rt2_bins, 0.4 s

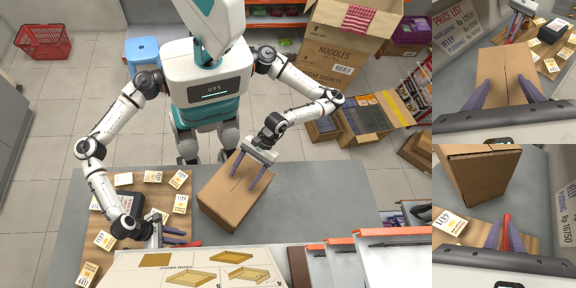R 582 -253 107, 22 61 -76, 98 -13 17, 22. L 458 17 211, 38 -54 -75, -82 -58 -1, 78. Base. Camera 733 -180 1124, -44 14 -89, 29 96 1

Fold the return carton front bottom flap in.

0 130 125 125 123 118 135 211 128 128 128 128 128 128 97 128 128 128
